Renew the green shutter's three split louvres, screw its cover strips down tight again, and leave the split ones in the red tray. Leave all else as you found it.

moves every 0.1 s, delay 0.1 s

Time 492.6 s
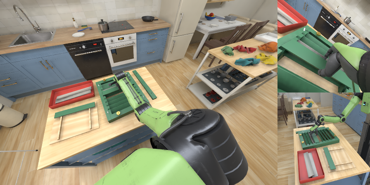C552 R456650388502600499454502589026t515519624i515574625m507545563r490543556e509614308 E465552

R499499500
hold
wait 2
R502499499507500504500
R503498497514499508500
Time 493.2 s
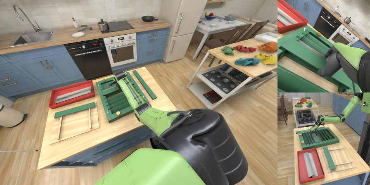C552 R456650388500600502454498589026t515519624i515575625m507545563r490543556e510615307 E465552

R504499494517499511500
R502498495516500511500
R500499496510500508500
R498499498505500505500
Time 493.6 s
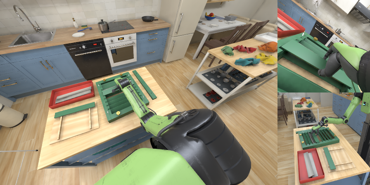C552 R456649387486596523455473585026t515519624i515574625m507545563r490543556e517622297 E465552

R498500498
R498501498
hold
R500499500
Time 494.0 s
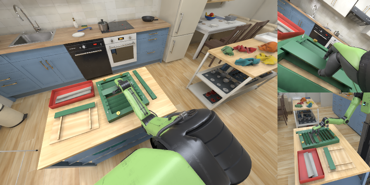C552 R456649386484596524455471585026t515519624i515574625m507545563r490543556e518623296 E465552

R501499501501500500500
R502499501t501509499i501491499
Rt500503500i500497500
Rt500499500i500501500
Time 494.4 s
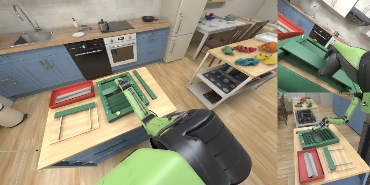C552 R456649387484595525455470584027t515518624i515575626m507545563r490543556e518623296 E465552

Rt500498500i500502500
Rt500497500i500503500
Rt500497500i500503500m500500501
R500500500m500499505r500498504
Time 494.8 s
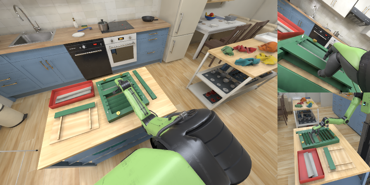C552 R456649387484595525455470585032t515515625i514578626m507545563r490543556e518623296 E465552

Rm500500506r500497506
R500500500499500499500m500500506r500497507
R498499502495500496500m500500506r500499505
R497498503490500493500r500500504
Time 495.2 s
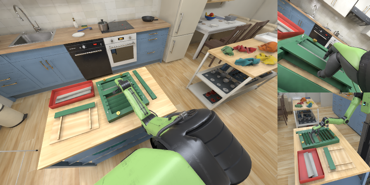C552 R456649387486596522455474585033t515514624i514579626m507544571r490540563e517622298 E465552

R496497503487500491500m500499503
R497495502487500491500
R497494503489500493500
R497494505491500494500m500500501
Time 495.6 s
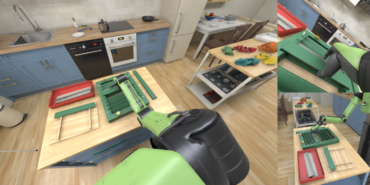C552 R455647387497600505453494588032t515514624i514579626m507543574r490540566e511616306 E465552

R496497507
R496500508498500499500
R498503506
R500504503
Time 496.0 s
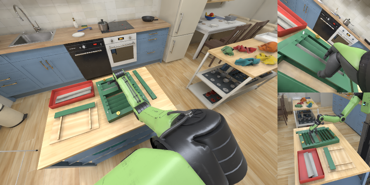C552 R454647390501600500453500588033t515514624i514579626m507543574r490540566e507612310 E465552

R501503500502500501500
R502502499504500502500
R502501498504500503500t500501500
R503500497505500503500
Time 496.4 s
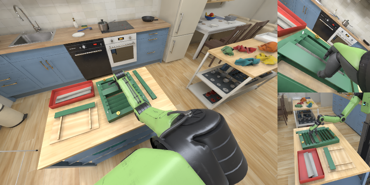C552 R454648390498600504453496588033t515514625i514579626m507543574r490540566e509614308 E465552

R503500496507500504500
R503500495509499505500
R502501495509499506500
R502501496508499505500
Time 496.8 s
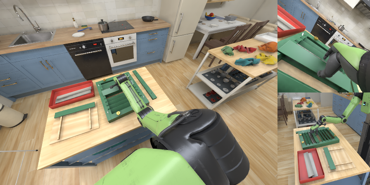C552 R455648389492598515453483587032t515514624i514579626m507543575r490540566e514619302 E465552

R502502496506500504500
R502502497505500503500
R501502497503500502500
R500501498
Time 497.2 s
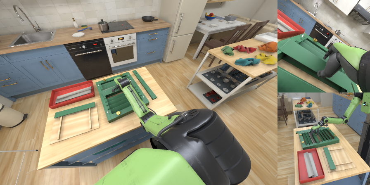C552 R456648387487597522454474585032t515514624i514579626m507543575r490540566e517622298 E465552

R498495501496500498500
R498487502492501495500
R498480502488501492500
R500480499487501492500
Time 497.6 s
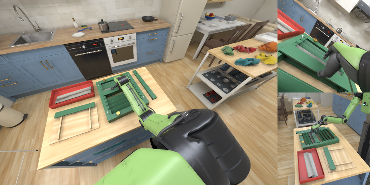C552 R456644387493599512453486587032t515514624i514579626m507543575r490540566e513618303 E465552

R500485499492501495500
R500494499497500498500
hold
hold
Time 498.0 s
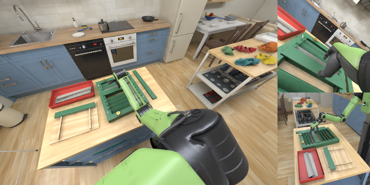C552 R456640387498600505453494588032t515514624i514579626m507543575r490540566e510615307 E465552

R501507500497500498500t500498500i500502500
R501513500495500497500
R500517500
R500517500
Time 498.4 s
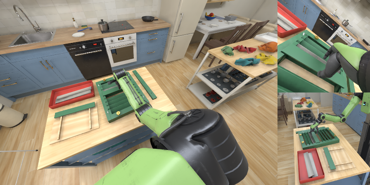C552 R456645387501600501453500588034t515513624i514581626m507543575r490540566e510614307 E465552

R501515500
R501511500500500500500
R500507500
R500505500
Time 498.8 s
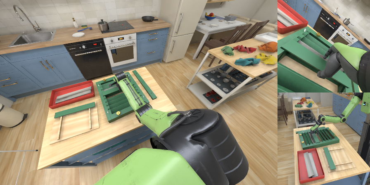C552 R457650386501600500453500588035t515513624i514581626m507543575r490540566e510615307 E465552

hold
hold
Rt500504500i500496500
Rt500505500i500495500
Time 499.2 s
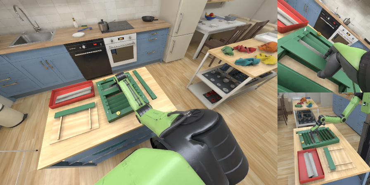C552 R456650387501600501453500588034t515513624i514580626m507543575r490540566e510615306 E465552

Rt500505500i500494500
Rt500504500i500494500
Rt500504500i500497500
Rt500503499i501496499m500500499
Rt501507499i502492499m500500497r500500498
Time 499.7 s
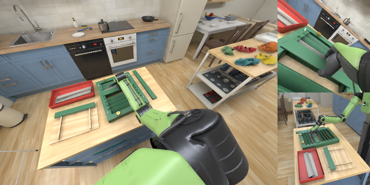C552 R457650387501600501453500588027t515517625i514576626m507543574r490540566e510615306 E465552

Rt501511498i502487498r500500497
Ri501488498m500500497
Rt501513498i501488498m500500497r500500497
Rm500500497r500500497
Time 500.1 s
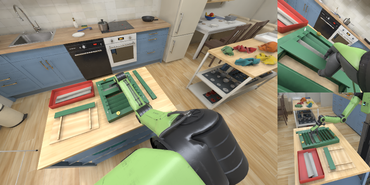C552 R457650387501600501453500588026t515518624i515574625m507543571r490540563e510615306 E465552

Rm500500497
Rm500500497r500500497
hold
R499500502m500500497r500501497
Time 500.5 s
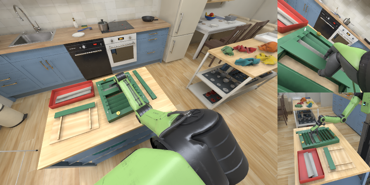C552 R457650387501600501453500588026t515518624i515574625m507544567r490540559e510615306 E465552

R498500504
hold
Rm500501498r500501499
hold
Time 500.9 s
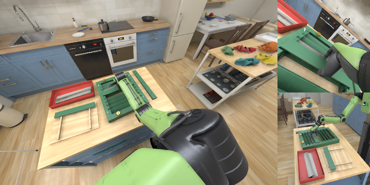C552 R456650388501600501453500588026t515518624i515574625m507544564r490542557e510614307 E465552

hold
R500500501499501500500
R500500501500502501500
R501499500506501505500
R502498497513500509500
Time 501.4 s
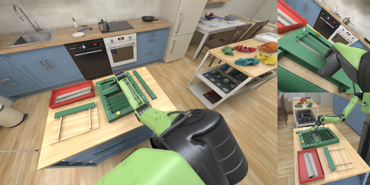C552 R456650388499600501455499589027t515518624i515574625m507545563r490542556e511616306 E465552

R503498495516500511500
R502498494516500512500
R500499496511500509500
R498499497506500505500
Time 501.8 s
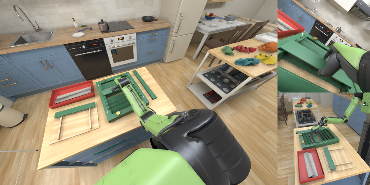C552 R456649387484596522457473586026t515518624i515574625m507545563r490542556e518623297 E465552

hold
R498500499
R498500499500500500500
hold
R499500500t503512498i501488498r500501499
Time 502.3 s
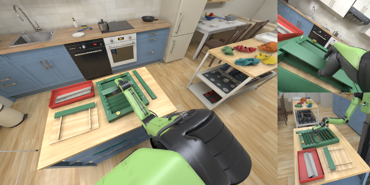C552 R456649387481595525457469585026t514518624i515574625m507545563r490542556e518623296 E465552

R500500500t503509499i501491499
Rt501503500i501497500r499500500
R500500500t499499500i500501500r500499501
Rt499498500i500502500
Rt500497500i500503500
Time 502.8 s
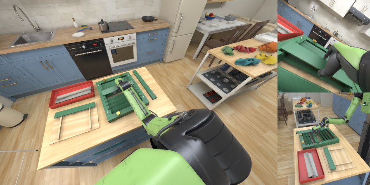C552 R456649387481595525457469585029t514516624i515576626m507545563r490542556e518623296 E465552

Rt500497500i500503500
R501500500t500498500i500503500m500499504r500499503
Rm500499507r500499505
R501500501499500499500t501500500m500499507r500498506
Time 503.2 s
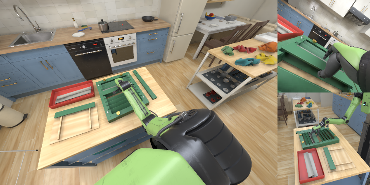C552 R456649387482595525457469585033t514514624i515579626m507543567r490541559e519623296 E465552

R499499502495500495500m500500506r500499506
R498498503490500492500m500500504
R497496502487499490500m500500503r500500503
R497495501487499489500
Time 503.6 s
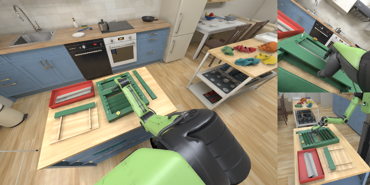C552 R456649387491599514455484588033t515514624i515580626m507543573r490540565e514620301 E465552

R497494503488499491500
R497494505491500494500
R496496507495501497500
R495500508498500499500
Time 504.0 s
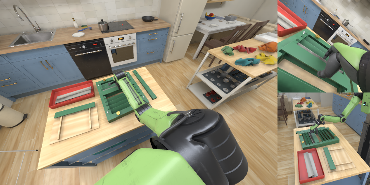C552 R455647389500600500454500589033t515514624i515580626m507543574r490540566e508613309 E465552

R497503506
R499505502
R501503500502500501500
R502501499504500502500
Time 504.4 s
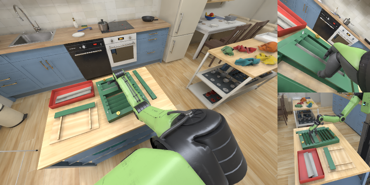C552 R454648390500600501453499589033t515514624i515580626m507543574r490540566e508612310 E465552

R503500498504500502500
R503501497505500503500
R503501496507500504500
R503501495509499505500
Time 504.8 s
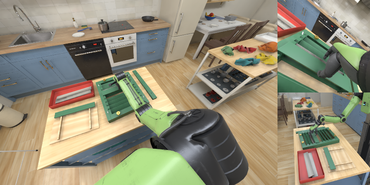C552 R455648389496600508454491588032t516514624i515580626m507543574r490540566e511616306 E465552

R503500495509499506500t499500500
R502501495508499506500
R502502496507500505500
R501502497505499503500
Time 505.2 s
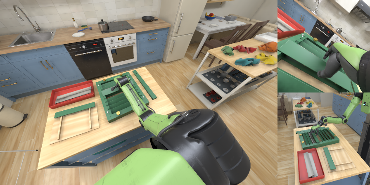C552 R456648388488597520454477586032t515514624i515580626m507543574r490540566e516621300 E465552

R501502498
R500500499
R499494500496501498500
R498487501492501495500
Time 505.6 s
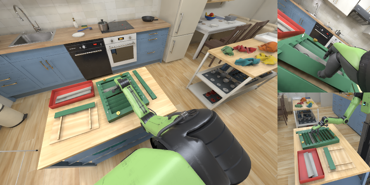C552 R456648387488597520454477586033t515514624i515580626m507543574r490540566e516621299 E465552

R498481501488501493500
R499480500487501492500
R500485500491501494500
hold
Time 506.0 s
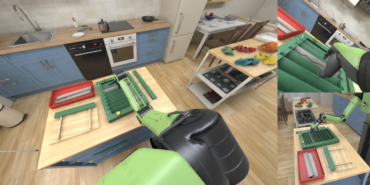C552 R456640387498600505454494588033t515514624i515580626m507543574r490540566e510615307 E465552

R501499499
hold
R500498500t500504500i500495500
R498493503499500499500t500512500i500488500
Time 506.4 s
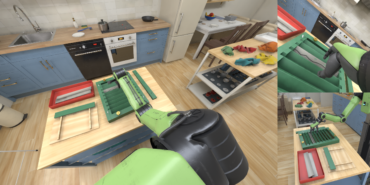C552 R456640387498600504454495589031t515515624i515579626m507543574r490540566e510615307 E465552

R496483507497500498500i500487500
R493472512494500496500t500511500i500488500
R491463515492500495500t500508500
R490457517491500494500t500503500
